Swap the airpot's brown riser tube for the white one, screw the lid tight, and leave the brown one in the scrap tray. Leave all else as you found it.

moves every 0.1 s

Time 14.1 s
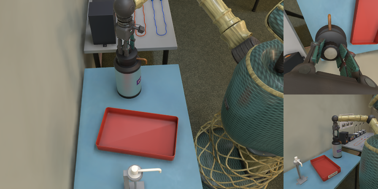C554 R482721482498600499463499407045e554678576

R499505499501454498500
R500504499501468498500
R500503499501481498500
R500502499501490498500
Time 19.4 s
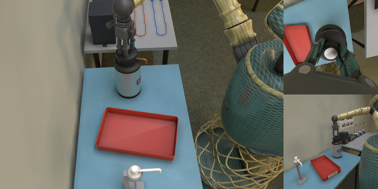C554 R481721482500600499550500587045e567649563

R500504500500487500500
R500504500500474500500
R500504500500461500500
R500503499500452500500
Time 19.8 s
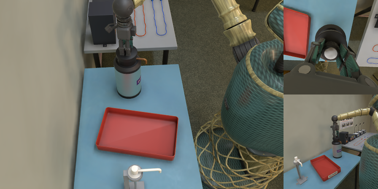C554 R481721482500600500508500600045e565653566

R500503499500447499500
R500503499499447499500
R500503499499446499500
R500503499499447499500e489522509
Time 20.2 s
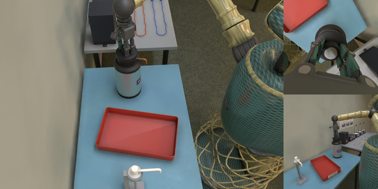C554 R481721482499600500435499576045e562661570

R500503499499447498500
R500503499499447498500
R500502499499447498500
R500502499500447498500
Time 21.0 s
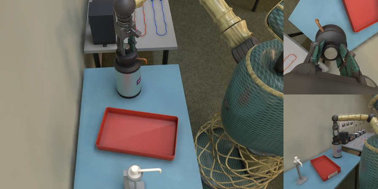C554 R481720482499600500423499436045e556674575

R500502499501447498500
R500502499500446498500e491516502
R500502499500446498500
R500501499500447499500
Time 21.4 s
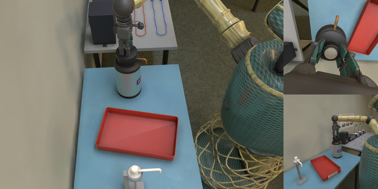C554 R481720482500600499492499400045e553680576

R500501499500447499500
R500501499500447499500
R500500499500452499500
R500499499500459499500
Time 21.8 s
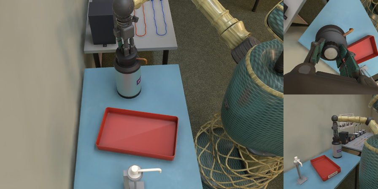C554 R481720482500600500561500421045e551684576

R500495499500475500500
R500491499500491500500
R501488499
R501489499
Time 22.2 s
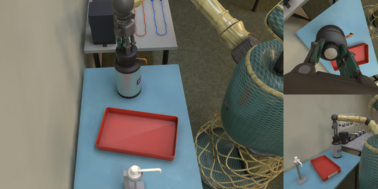C554 R481717482500600500572500431045e550684576

R500492499
hold
R500498499
hold
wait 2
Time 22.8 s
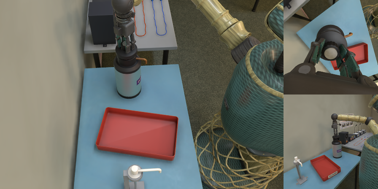C554 R481715482500600500572500430045e550683575

R503492501
R508485503500501501500
R520483508500505505500
R532487513500510508500e527503523
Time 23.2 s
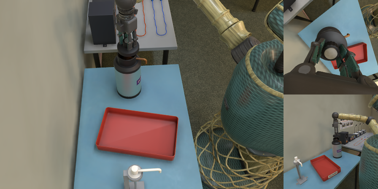C554 R485711483497600500569502428045e554682578

R539492516499514510500
R539499516499515510500
R537505515499515509500
R536509514498516510500
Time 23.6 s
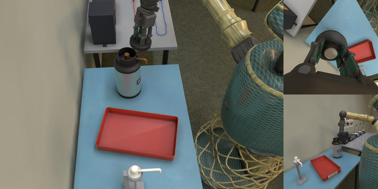C554 R501710490482598501551510415045e569685590

R534517514498516510500
R532524513498516509500
R526533510497517505500
R521541507495518502500
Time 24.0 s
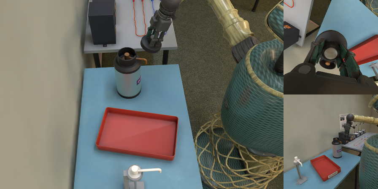C554 R515721496469595503527512404045e581694600

R513546505495518501500
R507548503495518500500e505522508
R503547500494518498500e500520505
R501546499494518496500e497517503
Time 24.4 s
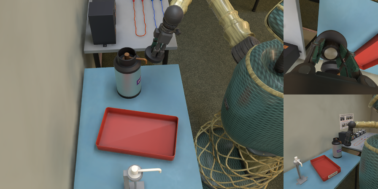C554 R518741497471596503500504400045e584703603

R501543499495516494500
R502541499496515491500
R502540500496515490500
R501540500496515489500
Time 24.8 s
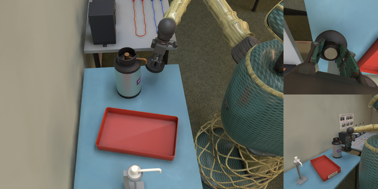C554 R519760497484599502476498403045e581708603

R501540500497516489500
R501541499498515490500
R502541499499510493500
R502539500499505496500
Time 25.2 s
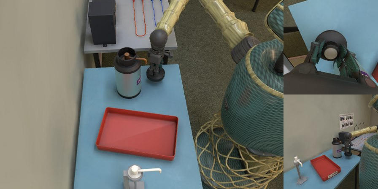C554 R519778497499600501457500410045e577711602

R501530500e496511499
R500520499e497510500
R500513499
R501509499
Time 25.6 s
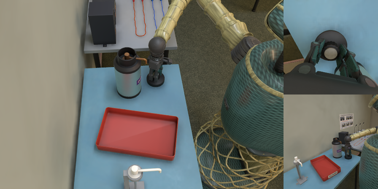C554 R519789497500600500456500410045e575715602

R501505500
hold
hold
hold
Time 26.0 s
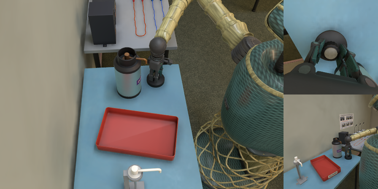C554 R519789497499600499456498410045e576716602

R500501500
R501500499502500499525
hold
R501500500501500499500
